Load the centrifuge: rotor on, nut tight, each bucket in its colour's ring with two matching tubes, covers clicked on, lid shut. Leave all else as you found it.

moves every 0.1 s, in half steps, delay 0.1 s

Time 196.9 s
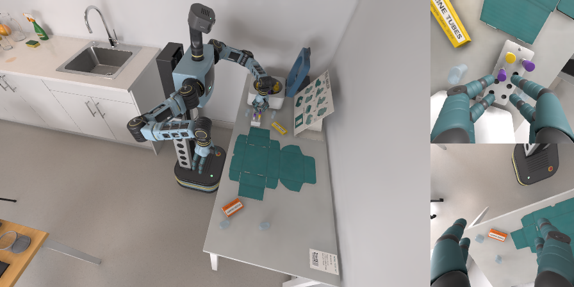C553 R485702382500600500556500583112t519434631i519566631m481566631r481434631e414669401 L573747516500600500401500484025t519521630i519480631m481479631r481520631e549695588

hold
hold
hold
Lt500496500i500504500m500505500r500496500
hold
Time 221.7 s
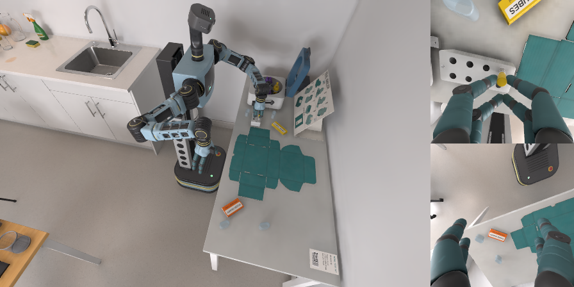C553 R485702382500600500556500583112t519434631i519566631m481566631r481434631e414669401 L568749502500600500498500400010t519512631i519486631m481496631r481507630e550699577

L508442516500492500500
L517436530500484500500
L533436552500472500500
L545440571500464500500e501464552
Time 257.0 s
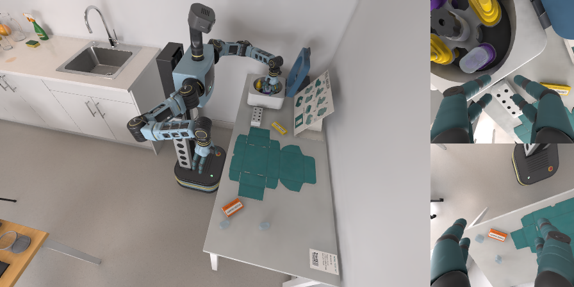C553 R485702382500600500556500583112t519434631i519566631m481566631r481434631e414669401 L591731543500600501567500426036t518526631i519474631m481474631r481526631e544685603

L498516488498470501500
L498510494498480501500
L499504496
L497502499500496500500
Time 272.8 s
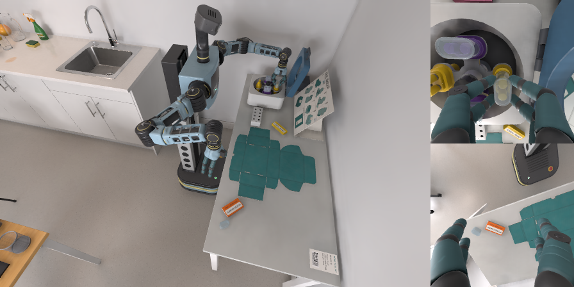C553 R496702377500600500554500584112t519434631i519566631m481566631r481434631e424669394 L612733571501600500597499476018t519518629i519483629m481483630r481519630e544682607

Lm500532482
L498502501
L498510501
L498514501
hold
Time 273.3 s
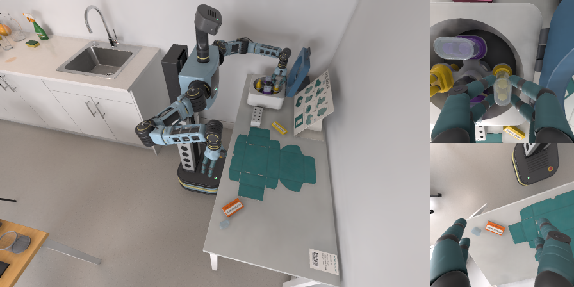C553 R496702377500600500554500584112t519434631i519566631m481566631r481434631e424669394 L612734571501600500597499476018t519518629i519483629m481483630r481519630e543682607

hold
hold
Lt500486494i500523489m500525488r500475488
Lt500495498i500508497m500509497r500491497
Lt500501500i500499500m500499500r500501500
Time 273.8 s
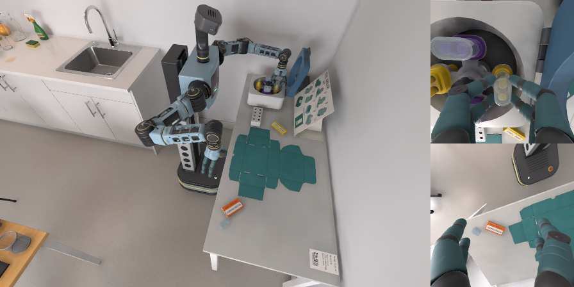C553 R496702377500600500554500584112t519434631i519566631m481566631r481434631e424669394 L612735572501600500597499476019t519518629i519483629m481483630r481519630e543682607

Lt500503500i500497500m500497500r500503500
Lt500503500i500497500m500496500r500503500
hold
hold
Li500497500m500497500r500502500
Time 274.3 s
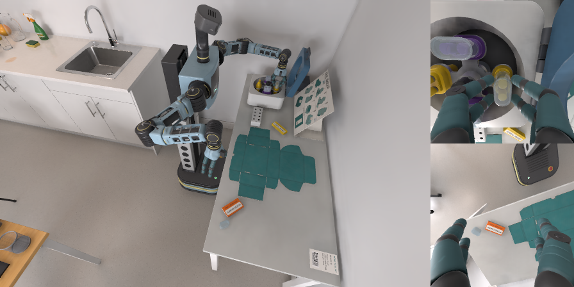C553 R496702377500600500554500584112t519434631i519566631m481566631r481434631e424669394 L612735572501600500597500476026t519522629i519479630m481478630r481523630e543682607

L498494501t500502501i500496501m500497500r500503500
L498476501t499503501i500496501
L495456497t499503501i500497501m500498500
L485446482t500502501m500498501
L471448459500502500500
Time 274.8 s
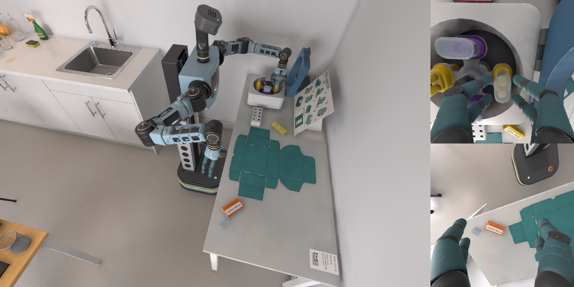C553 R496702377500600500554500584112t519434631i519566631m481566631r481434631e424669394 L612732571501600500597499476033t519525630i519476630m481475630r481525631e544681607

L452464427500504500500t500501501r500500501
L436482404500508500500
L427498390500512500500
L421510385501516502500
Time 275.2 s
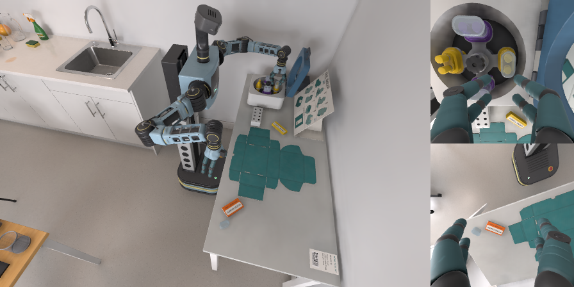C553 R496702377500600500554500584112t519434631i519566631m481566631r481434631e424669394 L605726561501600501597499474035t519526631i519475631m481474631r481526631e544681607

L421524385499518503500
L424536387499518503500
L426548388498518501500
L427556392498518501500
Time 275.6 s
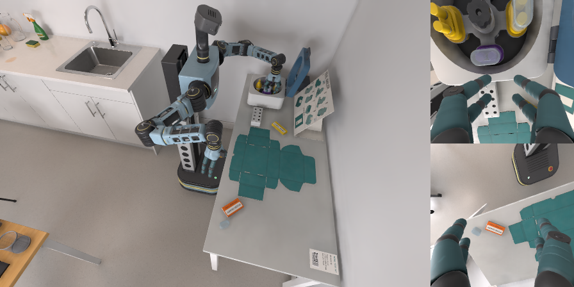C553 R496702377500600500554500584112t519434631i519566631m481566631r481434631e424669394 L593729542501600501594499465035t518526631i519475631m481474631r481526631e547685602

L428562393498518501500
L428562393498518501500
L428562393498518501500
L429562395498518501500
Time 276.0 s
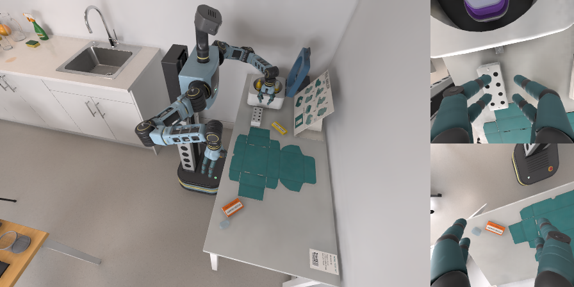C553 R496702377500600500554500584112t519434631i519566631m481566631r481434631e424669394 L582739524501600501590500456035t518526631i519475631m481474631r481526631e550692593

L432560399498518501500
L434556406498516501500
L447546423498514501500
L459534442498510501500
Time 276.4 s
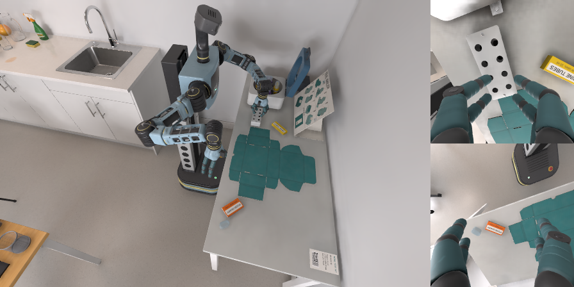C553 R496702377500600500554500584112t519434631i519566631m481566631r481434631e424669394 L570749507500600501585500447035t518526631i519475631m481474631r481526631e553700581

L474520467
hold
hold
hold
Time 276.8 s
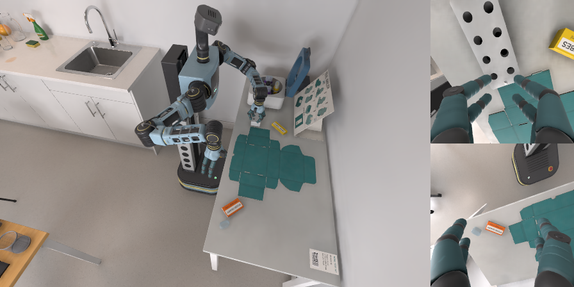C553 R496702377500600500554500584112t519434631i519566631m481566631r481434631e424669394 L565753499500600500582500443035t518526631i519475631m481474631r481526631e553703574

hold
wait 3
L499498504
hold
hold
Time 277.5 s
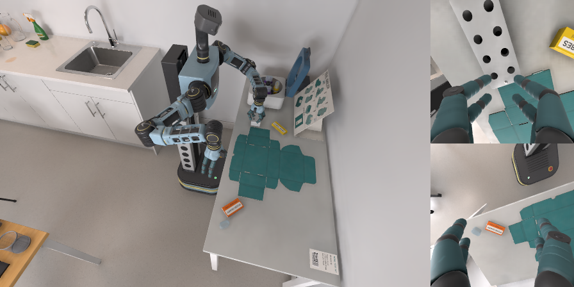C553 R496702377500600500554500584112t519434631i519566631m481566631r481434631e424669394 L565753499500600500582500443035t518526631i519475631m481474631r481526631e553703574

hold
hold
B501496498
B502490495
L499500498 B502483491
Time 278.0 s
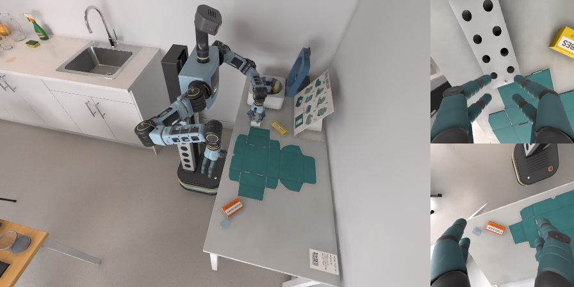C553 R495702376500600500555500584112t519434631i519566631m481566631r481434631e424669394 L565753498500600500582500443035t518526631i519475631m481474631r481526631e553703574

B503477487
B504471483
B505465479
B506459476
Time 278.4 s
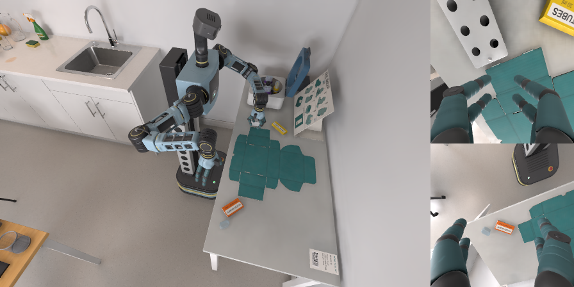C553 R489702364500600500558500581112t519434631i519566631m481566631r481434631e419669386 L564753483500600500580500440035t518526631i519475631m481474631r481526631e555703561

B507453474
B507449471
B507445469
B508442467
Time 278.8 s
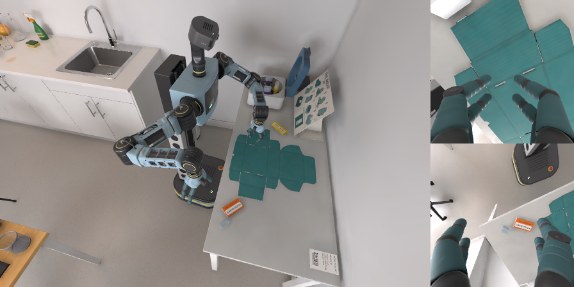C553 R475702342500600500565500576112t519434631i519566631m481566631r481434631e408669370 L560753454500600500574500433035t518526631i519475631m481474631r481526631e557703534

B508439465
B508437464
B508435464
B508435463
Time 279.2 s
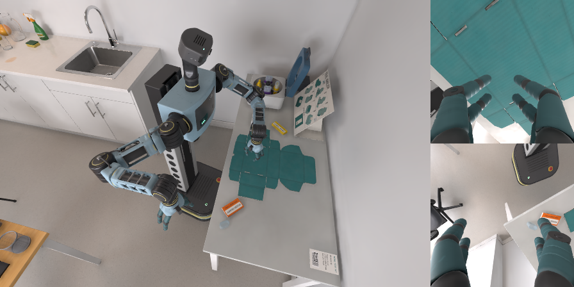C553 R455702315500600500572500569112t519434631i519566631m481566631r481434631e391669351 L551753418500600500567500426035t518526631i519475631m481474631r481526631e556703499

B508435463
B508436463
B508437465
B508440466
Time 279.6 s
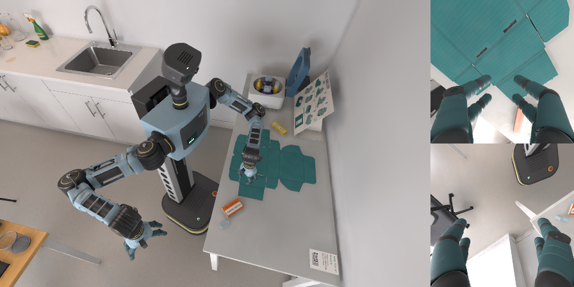C553 R430702290500600500580500560112t519434631i519566631m481566631r481434631e371669333 L537753381500600500558500419035t518526631i519475631m481474631r481526631e552703461

B508443468
B507447469
B506451472
B506456475
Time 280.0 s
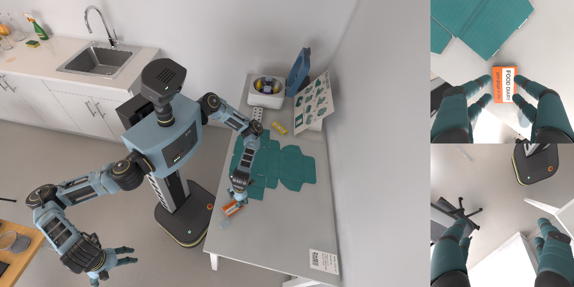C553 R407703270500600500585500552112t519434631i519566631m481566631r481434631e352669318 L522753350500600500550500413035t518526631i519475631m481474631r481526631e544703428

B506461478
B505467481
B504473485
B503480488
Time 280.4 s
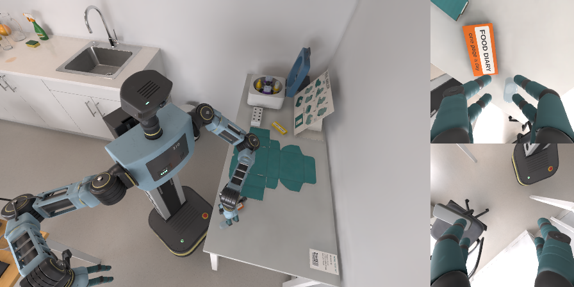C553 R390703258500600500588500547112t519434631i519566631m481566631r481434631e338669309 L511753331500600500544500410035t518526631i519475631m481474631r481526631e537703405

B502486492
B501493496
hold
hold
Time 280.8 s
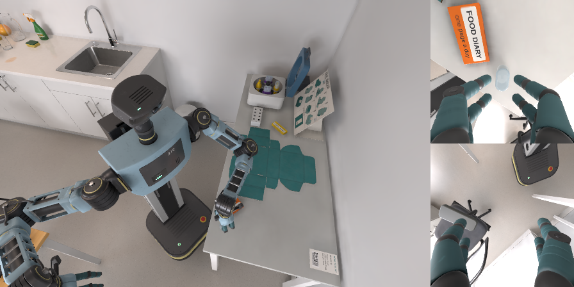C553 R385702255500600500589500545112t519434631i519566631m481566631r481434631e332669306 L507753325500600500543500410035t518526631i519475631m481474631r481526631e534703397

hold
hold
hold
hold
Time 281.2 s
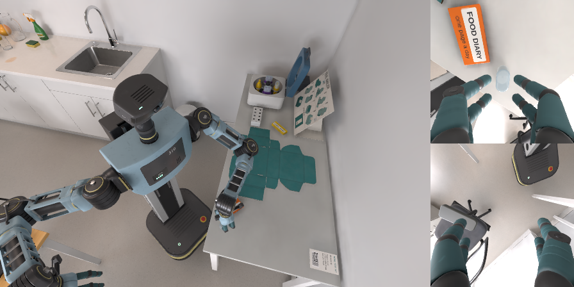C553 R385702255500600500589500545112t519434631i519566631m481566631r481434631e332669306 L507753326500600500543500410035t518526631i519475631m481474631r481526631e534703397

hold
hold
L501508504500506500500t500502500i500497501m500498500r500502500
L503518501500512500500
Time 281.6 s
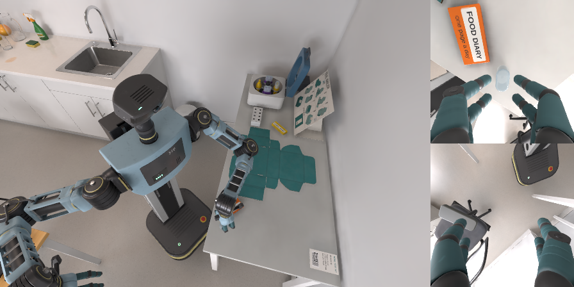C553 R385702255500600500589500545112t519434631i519566631m481566631r481434631e332669306 L507753326500600500543500409035t518526631i519475631m481474631r481526631e534703397

L503528501500512500500i500498500
L503534501500510500500i500499500
L501536504
L501536504
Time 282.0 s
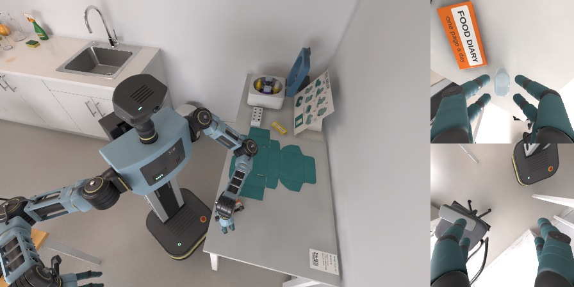C553 R385702255500600500589500545112t519434631i519566631m481566631r481434631e332669306 L507758325500600500537500407039t518528631i519472631m481472631r481527631e534704397

L501524504
L501512502
hold
hold
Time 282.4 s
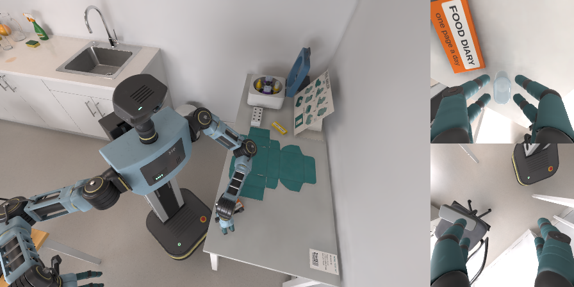C553 R385702255500600500589500545112t519434631i519566631m481566631r481434631e332669306 L508762326500600500536500407039t518528631i519472631m481472631r481527631e533705398

hold
Lt500488500i500512500m500512500r500487500
hold
Lt500491500i500509500m500509500r500491500
Lt500496499i500507498m500507498r500493498
Lt500491496i500516494m500516494r500485494
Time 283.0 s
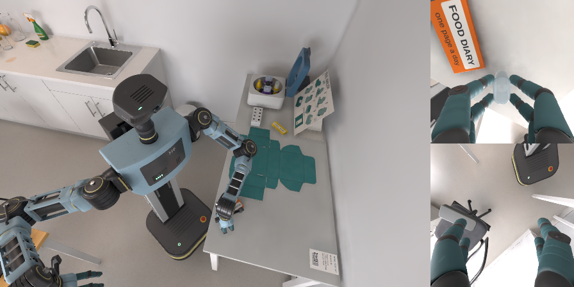C553 R385702255500600500589500545112t519434631i519566631m481566631r481434631e332669306 L508762326500600500536500407023t519519632i519480632m481479632r481519632e533705398

Lt500486493i500523489m500523489r500477489
L502490506t500486494i500523490m500523490r500477489
L507470508
L526454521
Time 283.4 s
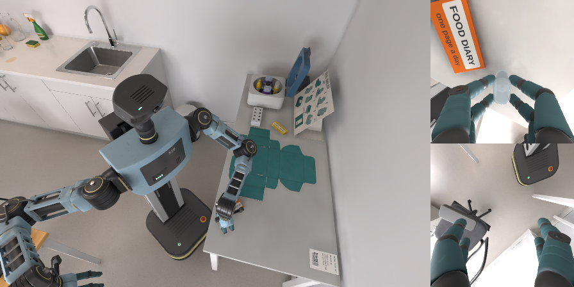C553 R385702255500600500589500545112t519434631i519566631m481566631r481434631e332669306 L508761326500600500536500407019t519518630i519482631m481481631r481518631e533705398

L553448539498496501500
L579448560500494500500
L594448572500492500500
L600448576500492500500
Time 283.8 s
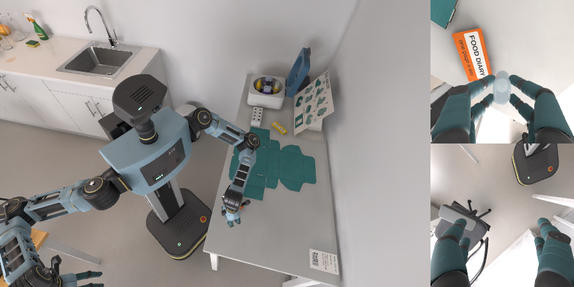C553 R385702255500600500589500545112t519434631i519566631m481566631r481434631e332669306 L517753332500600500538500408019t519518630i519482631m481481631r481518631e537701404

L602448575500492500500
L602446577502492499500
L602446577502492499500
L602446577502492499500
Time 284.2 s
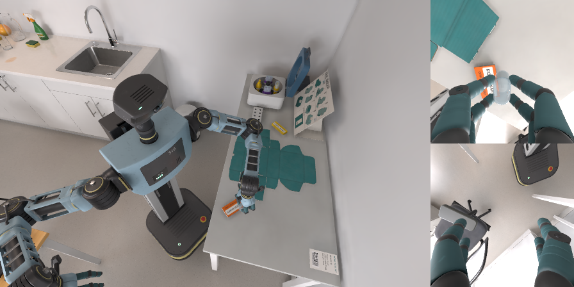C553 R385702255500600500589500545112t519434631i519566631m481566631r481434631e332669306 L534744345500600500542500409019t519518630i519482631m481481631r481518631e541692419

L602448577500492500500
L602448577500492500500
L604446577500492500500
L602446575502492499500
